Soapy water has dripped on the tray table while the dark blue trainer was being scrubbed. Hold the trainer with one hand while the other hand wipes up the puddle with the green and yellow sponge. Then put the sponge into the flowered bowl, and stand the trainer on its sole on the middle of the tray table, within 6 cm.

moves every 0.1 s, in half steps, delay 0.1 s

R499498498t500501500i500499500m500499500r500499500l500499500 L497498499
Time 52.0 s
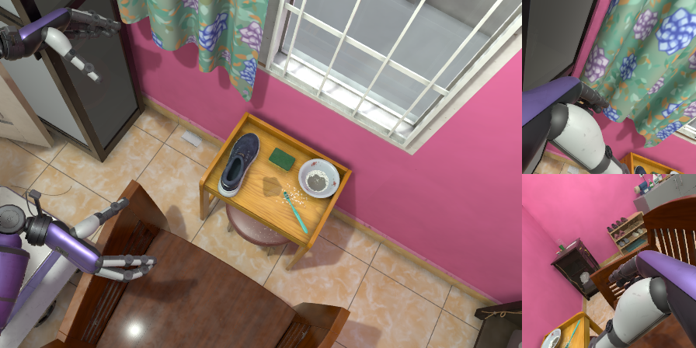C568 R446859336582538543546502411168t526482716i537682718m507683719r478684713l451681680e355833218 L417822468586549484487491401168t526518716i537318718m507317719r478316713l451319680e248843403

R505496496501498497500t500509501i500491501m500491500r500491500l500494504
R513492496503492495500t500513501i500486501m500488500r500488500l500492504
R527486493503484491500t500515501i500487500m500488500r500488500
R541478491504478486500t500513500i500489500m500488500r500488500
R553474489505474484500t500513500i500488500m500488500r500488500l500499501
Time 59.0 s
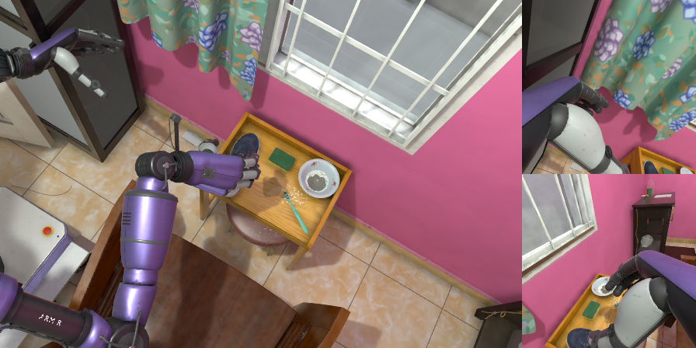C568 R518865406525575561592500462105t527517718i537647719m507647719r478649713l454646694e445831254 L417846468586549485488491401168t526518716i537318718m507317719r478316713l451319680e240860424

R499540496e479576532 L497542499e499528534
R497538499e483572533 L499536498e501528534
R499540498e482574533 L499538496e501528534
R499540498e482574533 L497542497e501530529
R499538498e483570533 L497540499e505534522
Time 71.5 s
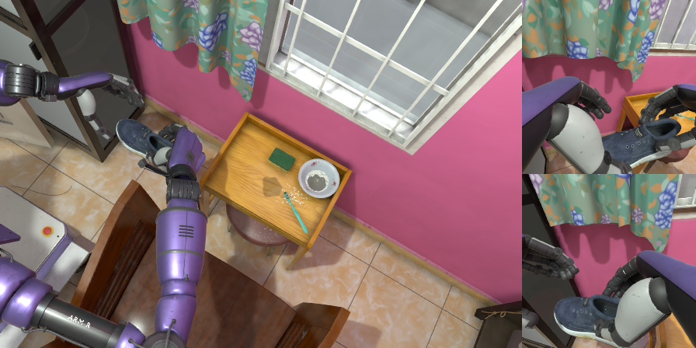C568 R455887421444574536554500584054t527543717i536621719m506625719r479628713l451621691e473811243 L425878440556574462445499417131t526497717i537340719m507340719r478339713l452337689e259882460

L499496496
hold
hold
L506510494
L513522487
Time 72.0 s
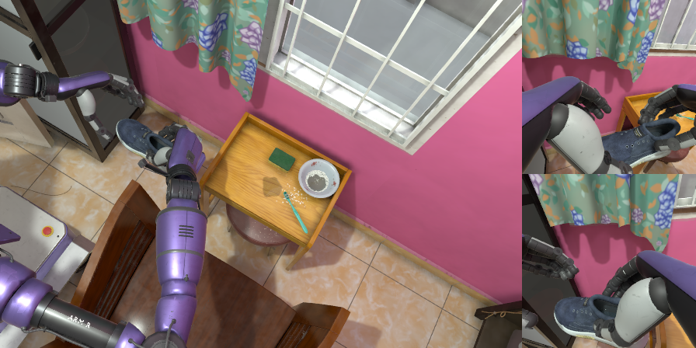C568 R455887421444574536554500584054t527543717i536621719m506625719r479628713l451621691e473811243 L425878439556574463445499417131t526497717i537340719m507340719r478339713l452337689e260882460

L522536482
L529544480
L532550477502498499500e512504485
L530550477t500495500i500506500m500504500r500504500l500504501e511486507
L527544479t500487500i500514500m500512500r500512500l500511502e509486510
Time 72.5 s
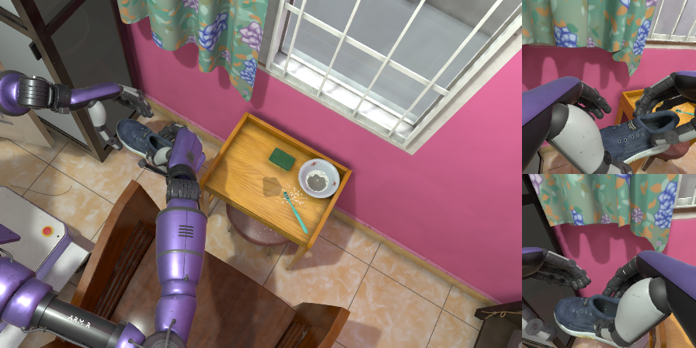C568 R455887421444574536554500584054t527543717i536621719m506625719r479628713l451621691e473811243 L433889435555575463444499417130t526496717i537340719m507340719r478339713l452337689e262884456

L522536484t500487500i500514500m500512500r500512500l500513502e509486510
R499498498 L516528486t500488500i500512500m500512500r500512500l499510500e508486510
L513520489t500496500i500506500m500505500r500505500l499503499e508486510
L504510494t500497500m500505500r499500500l500501500e504492507
L501502496500498500500t500501500m500501500r499500500e503496503
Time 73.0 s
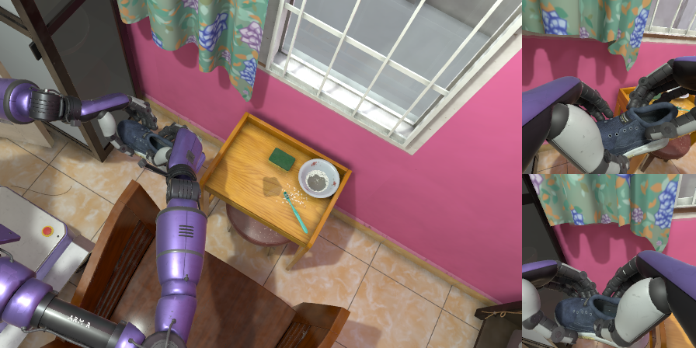C568 R455887421444574536554500584054t527543717i536621719m506625719r479628713l451621691e473811244 L438898431555575463445500417098t527481718i537358719m507355719r478354713l452353691e265880459

Lt500494500i500504500m500502500r500501500l500501500
Lt500486499i500508500m500504499l500506500
Rm501489497r499498500l502499500 Lt501477498i500512499m500507499r501503500l500506500
Lt501473496i500516498m500510498r500504500l500507500
Lt501475496i500514498m500510499r500504500l500501500
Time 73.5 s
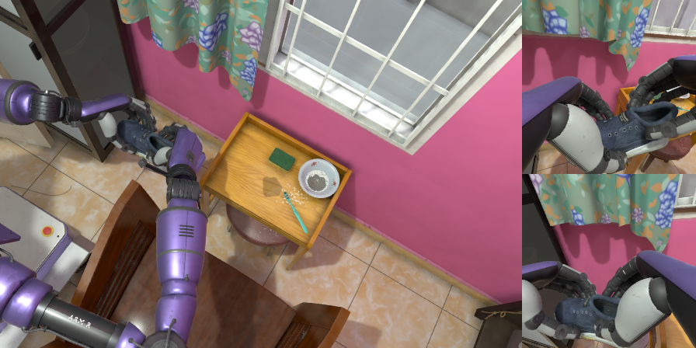C568 R455887421443574536554500584054t526543717i536621719m507625719r478628713l452622691e473811244 L438898431556575464446500416080t527470717i537366719m507361719r478354713l452358691e265879459

Lt501474496i500515499m500511499r500504500l500502500
Lr500504500
R499496498502502499500
Lt501473496l500502500
Rt501525494m501490497r500497499l500499500
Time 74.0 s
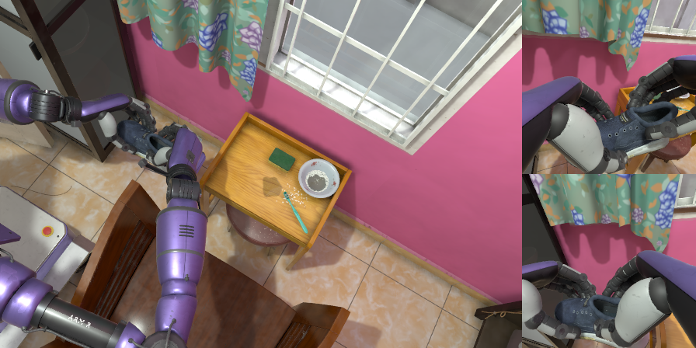C568 R455887421444574536554500584054t526543717i536621719m507624719r477628713l452622691e473811244 L438898431556575464445500416079t527470717i537368719m507363719r478356713l452359691e265879459

R499498498t501519496i500490498m501492498r500498500
Rt500507499i500497500m500497500r500499500l500499500
Rt500499500i500501500m500501500r500501500l500501500
Rt500498500i500502500m500502500r500502500l501503500
Rt500497500i500503500m500504500r500504500l501504500
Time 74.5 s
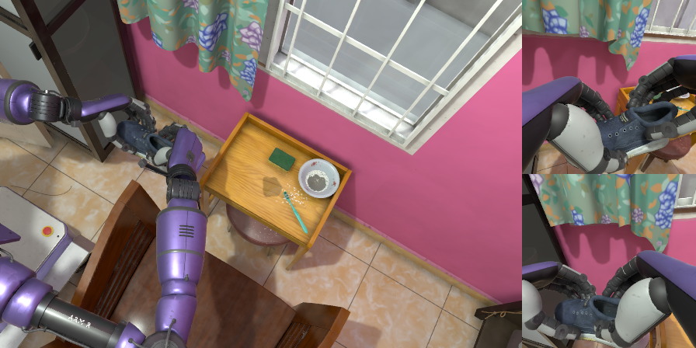C568 R455887421444574536554500584057t526540717i536622719m507625720r477629713l452622691e473811244 L438898431556575463445500416079t528470717i537368719m507363719r478356713l452359691e265879459

R499498496500500500500t501497500i500504500m500504500r500505500l500505500 Lt499473495r500504500l501502500
Rt501492500i500508500m500506500r500505500l500512500
Ri500507500r501502500
Rt500495501i500505500l500507500
Ri500502500
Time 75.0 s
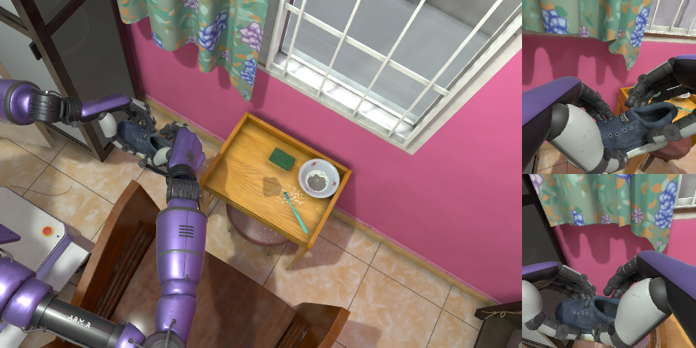C568 R455887421444574536554500584073t526532717i537631719m507633720r478634713l452636691e473811243 L438898431555575464446500416079t528470717i537368720m507363719r478356713l452360691e265879459

R501498496t500497501i500504500m500503500r500502500l500504500
R510490491t500489500i500512500m500511500r500511500l500512500
R522478482t500486500i500515500m500514500r500514500l501511500
R539462472 L497496499
R553452463l500505500
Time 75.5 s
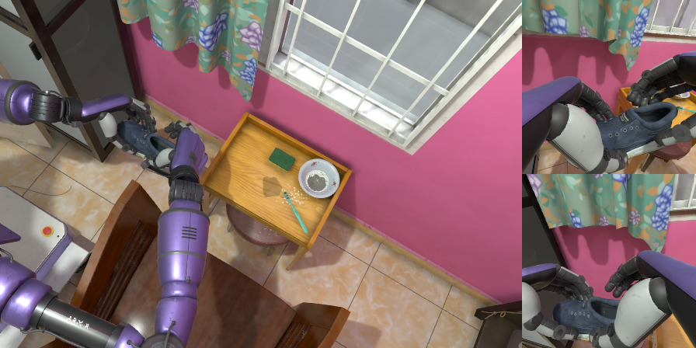C568 R458884419444574536554500584099t526520718i537645719m507645720r478646713l453648692e472808242 L438898431555575464446499416079t528470717i537368720m507363719r478356713l452360691e265879459

R565446455t500498500
R573444453497500499500
R582448456496500493500
R589460462491500486500
R593480476487500479500
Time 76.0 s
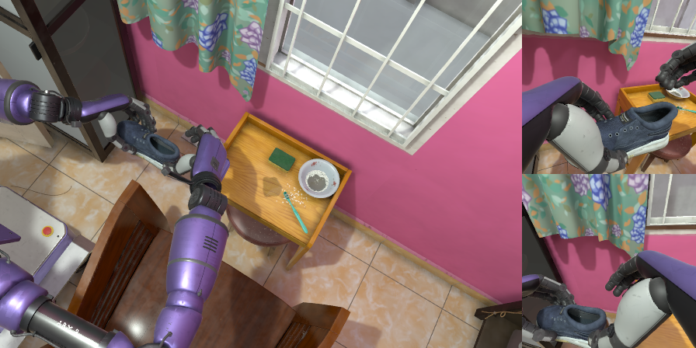C568 R478871408447577536555499584105t526516718i537647719m507647720r478648713l452652692e470792236 L438898431555575464446500416079t528470717i537368720m507363719r478356713l452360691e265879459

R591502489485498473500t500504500i500496500m500496500r500496500l500498500
R585520502484498470500t500512500i500488500m500488500r500488500l500490500 Lt498473495r501504499l500503500
R577530508484500465500i500488500m500488500r500488500l500490499
R572534514484502463500t500510500i500495500m500495500r500495500l500491499
R570536515484502463500t500502500i500495500m500496500r500496500l500497500
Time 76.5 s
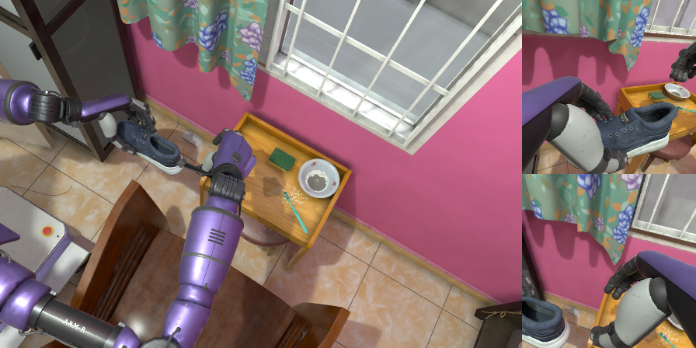C568 R502876407468592523554498584083t526527718i537636719m507636720r478637713l452641691e472803241 L438898431555575464446500416079t528470717i537368720m507363719r478357712l452361691e265879459

R569538517484500463500t500502500l500496500
R569540517484500463500i500499500m500498500
R569538517486500463500t501511498i500495499m500497499
R568538515486500463500t500503500i500498500m500499500
R568540515486500463500t500499500i500500501
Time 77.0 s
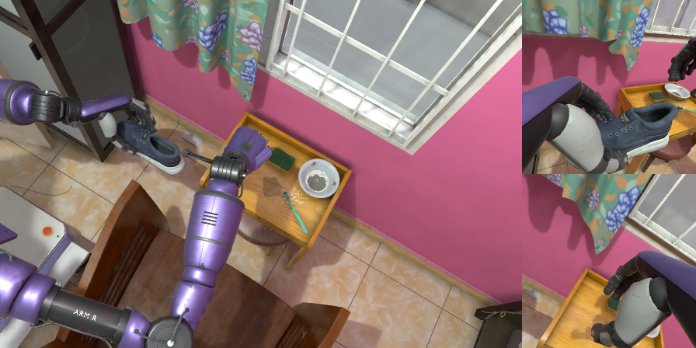C568 R523887411496600507553496585070t527535717i537631719m507632719r478634713l452637691e476820255 L438898431556575464446500416079t528470717i537368720m507363719r478357712l452361691e265879459

R569540517486500463500e507554573
R567542518485500461500i500501500
R569542517485500461500
R567544518486500463500
R570544519486500463500
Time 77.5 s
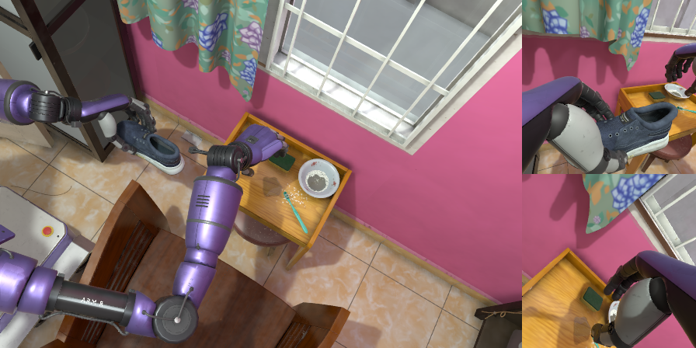C568 R544899414526596492551493586075t526531718i537632720m507632720r478634713l452637691e477831269 L438898431556575464446500416079t528470717i537368720m507363719r479357712l452361691e265879459

R567552524486500463500
R564560534486498463500
R556568547487498466500
R545570555491498472500 Lt497472495m501509498r500503500l500503501
R526566559496498480500
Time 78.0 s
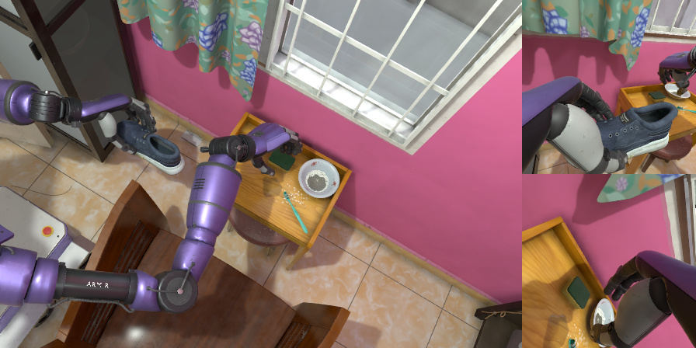C568 R564914423550584478550493586075t526531718i537632719m507632720r478634713l452637691e475844288 L438898431555575464446500416079t528470717i537368720m507363719r478357712l452361691e265879459

R509556558
R499540547503496491500 Ll500502500
R495526531e483524545
R497510516e490514528
Re494508519
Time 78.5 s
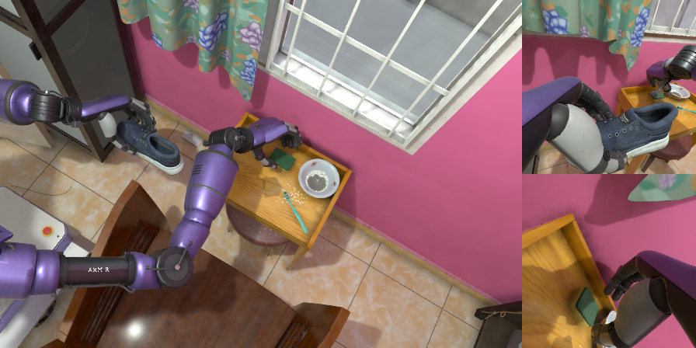C568 R567927434555580476549493587075t526531718i537632719m507632720r478634713l452637691e471853306 L438898431555575464446500416079t527470717i537368720m507363719r478356713l452360691e265879459

hold
hold
hold
hold
R501510497
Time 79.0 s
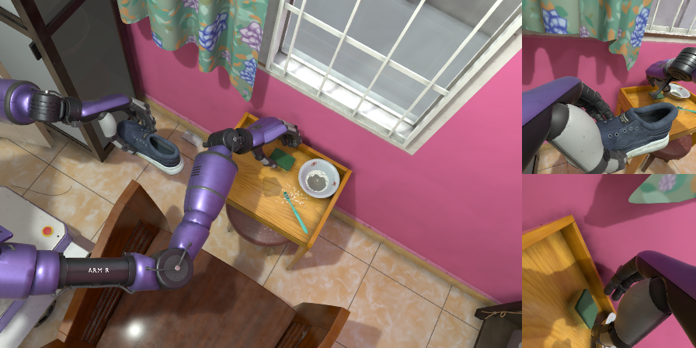C568 R567927435556580478548491587075t526531718i537632719m507632720r478634713l452637691e471853305 L438898431555575464446500416079t527470717i537368720m507363719r478356713l452360691e265879459

R504524499502502499500
R506540500
R506548500t500504500i500496500m500495500r500495500l500496500
R504546501502502499500t500505500i500495500l500495500
R504538501r500495500
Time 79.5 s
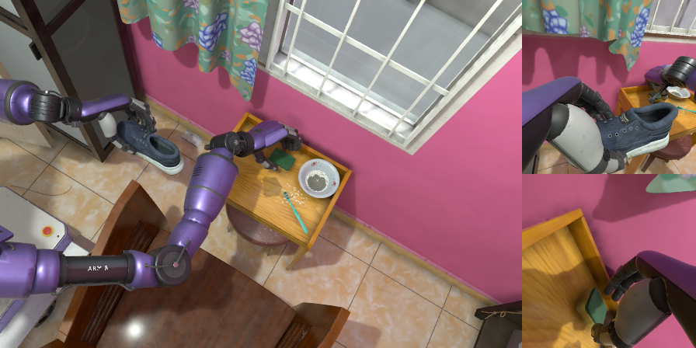C568 R568936435555580477549491587070t526533718i537630719m507630720r478631713l452634691e469856308 L438898431555575464446500416079t527470717i537368720m507363719r478356713l452360691e265879459

R504528501501500497500t500506499i500497499m500498499
R500522500t500501500i500499500m500499500
R499514498t500504500i500497500m500498500r500494500l500494500
Rt500498500i500501500m500501500r500499500l500499500
Rt500499500i500499500m500501500r500502500l500501500
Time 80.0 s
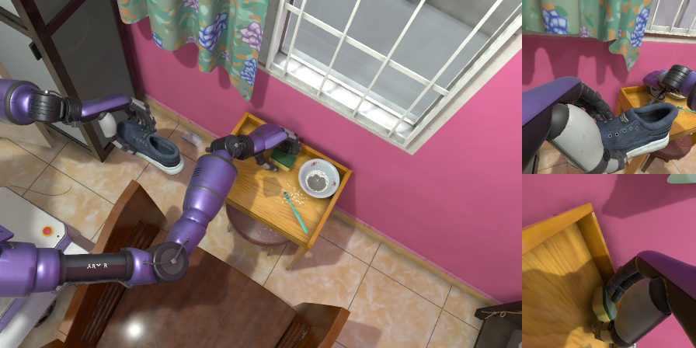C568 R569942436556580477550490586062t527539717i536627719m507626719r478625713l452628691e467859311 L438898431555575464446500416079t527470717i537368720m507363719r478356713l452360691e265879459

Rt500503500i500496500m500496500r500495500l500496500
Rt500511500i500489500m500488500r500488500l500488500
Rt500511500i500488500m500488500r500488500
Rt500510500i501493500m500494500l500495500
Rt499500500i501498500l500498500
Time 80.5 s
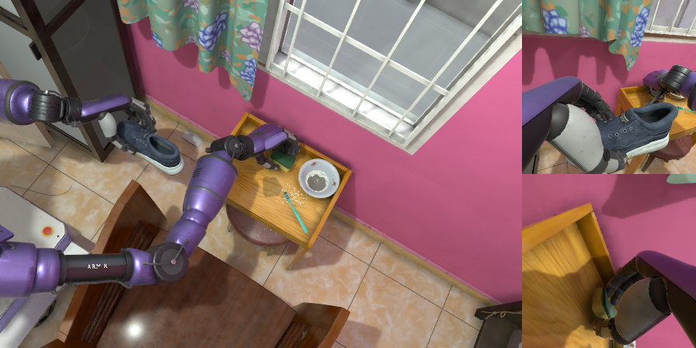C568 R569942436556580477550489586048t527544718i536621720m507618720r478615713l452619691e467859310 L438898431555575464446500416079t527470717i537368720m507363719r478356713l452360691e265879459

Rt500511497i500492498m500495498r500498500l500497500
Rt501522495i499486497m500491498r500497500l500496500
Rt503530492i499482496m500490497 Lt499472495l501503500
hold
Ri500486497m500492498r500498500l500498500
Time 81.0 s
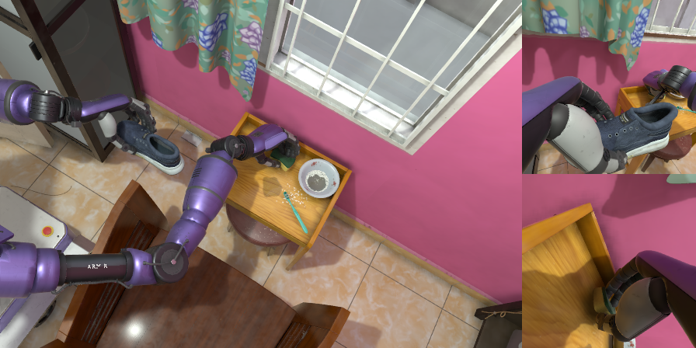C568 R570942436556579477550489586027t527560715i536614719m507612719r478611713l452615691e467859310 L438898431555575464446500416079t527470717i537368720m507363719r478357713l452360691e265879459

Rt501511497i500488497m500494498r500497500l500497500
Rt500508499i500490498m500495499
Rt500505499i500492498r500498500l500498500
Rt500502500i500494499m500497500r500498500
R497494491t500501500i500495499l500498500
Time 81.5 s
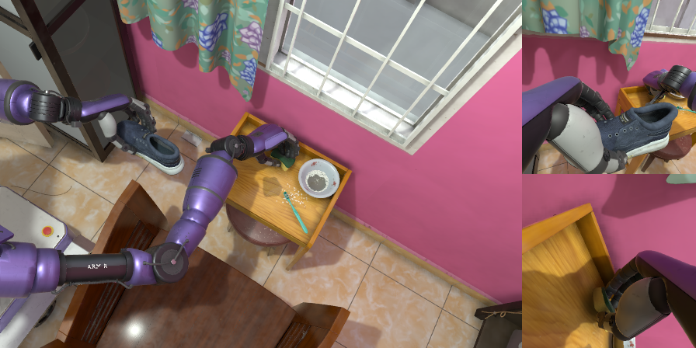C568 R569942436556579477550489586025t527560715i536613719m507610718r478608713l452611691e467859310 L438898431555575464446500416079t527470717i537368720m507363719r478357713l452360691e265879459

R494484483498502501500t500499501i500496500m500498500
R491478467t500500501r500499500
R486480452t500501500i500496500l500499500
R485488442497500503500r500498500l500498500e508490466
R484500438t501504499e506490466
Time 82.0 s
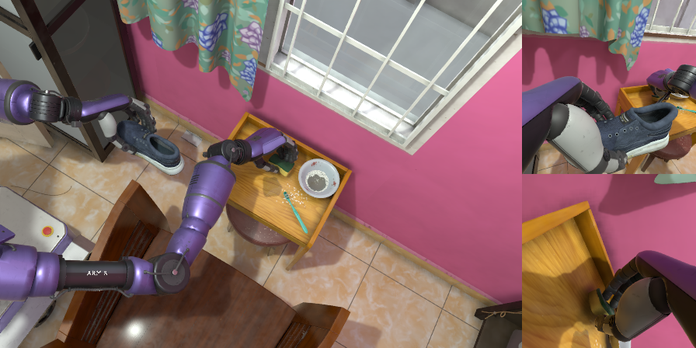C568 R567938428557579477550489586035t526551718i536614720m507610719r478606713l452609691e468858302 L438898431555575464446499416079t527470717i537368720m507363719r478357713l452360691e265879459

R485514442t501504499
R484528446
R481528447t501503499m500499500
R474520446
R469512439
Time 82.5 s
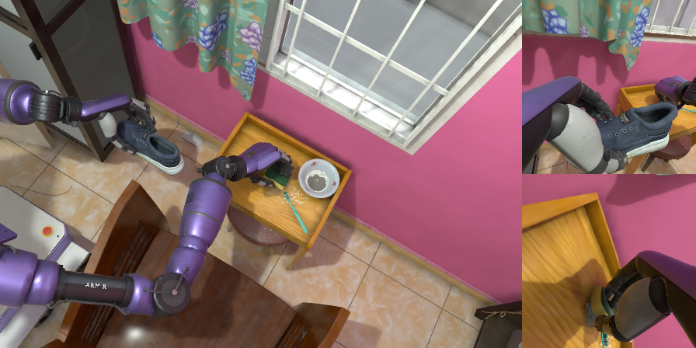C568 R562942414557579478549489586036t527550718i536616721m507608719r478605713l452608691e470856287 L438898431555575464446499416079t527470717i537368720m507363719r478357713l452360691e265879459

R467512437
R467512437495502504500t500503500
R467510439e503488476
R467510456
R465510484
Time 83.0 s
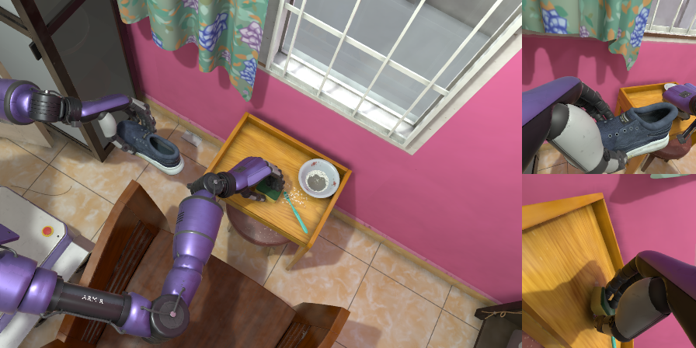C568 R554942400558579479548487587036t526549718i536616721m507608719r478605713l452608691e470851271 L438898431555575464446499416079t527470717i537368720m507363719r478357713l452360691e265879459

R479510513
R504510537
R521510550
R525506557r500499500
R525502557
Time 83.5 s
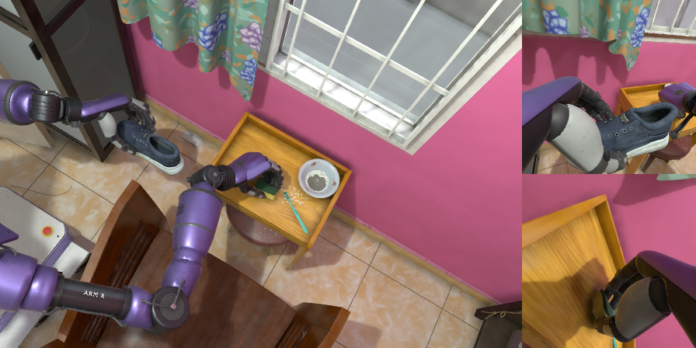C568 R554943407556579475550491586035t524548719i536613720m507607718r478605713l452608691e470854277 L438898431555575464446500416079t527470717i537368720m507363719r478357713l452360691e265879459

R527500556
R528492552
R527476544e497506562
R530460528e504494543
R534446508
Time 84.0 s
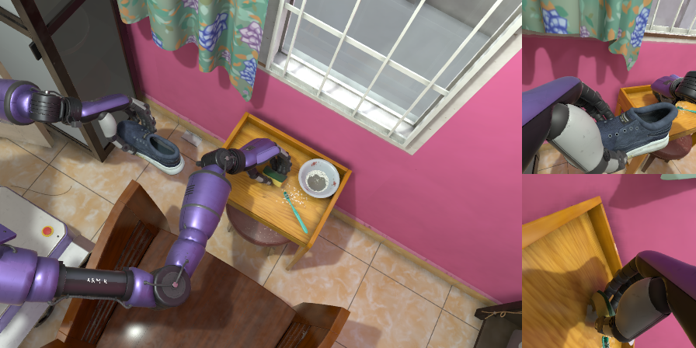C568 R562940420555580474551493586036t525548719i536613720m507608719r478604713l452608691e469857293 L438898431555575464446500416079t527470717i537368720m507363719r478357713l452360691e265879459

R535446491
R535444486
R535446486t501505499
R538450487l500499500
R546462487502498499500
